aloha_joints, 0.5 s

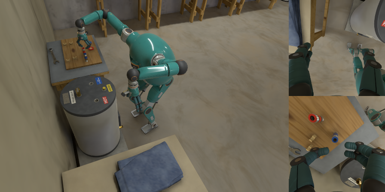R joints 128 111 -94 109 106 -91 -103, 426 -445 953, 1 0 -100, -60 80 -1, 35, tips 0 -27 129, 12 25 131, -12 25 131. L joints 28 126 6 99 -55 90 -71, 424 429 1029, 0 0 -100, 0 -100 0, 126, tips 0 75 145, 12 -74 147, -12 -74 147. Torso joints 379. Base. Camera 861 1171 2001, -40 -56 -73, -84 55 3
[0.495, 2.206, 0.097, 1.726, -0.961, 1.569, -1.247, 1.00, 0.000, 0.075, 0.145, 0.012, -0.074, 0.147, -0.012, -0.074, 0.147, 2.226, 1.933, -1.634, 1.899, 1.847, -1.593, -1.795, 0.27, 0.000, -0.027, 0.129, 0.012, 0.025, 0.131, -0.012, 0.025, 0.131, 0.379, 0.000, 0.000, 0.000]

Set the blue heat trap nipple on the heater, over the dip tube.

[0.503, 2.205, 0.094, 1.731, -0.962, 1.571, -1.243, 1.00, 0.000, 0.075, 0.145, 0.012, -0.074, 0.147, -0.012, -0.074, 0.147, 2.226, 1.936, -1.634, 1.900, 1.847, -1.594, -1.798, 0.28, 0.000, -0.027, 0.129, 0.012, 0.025, 0.131, -0.012, 0.025, 0.131, 0.379, 0.010, 0.035, -0.029]
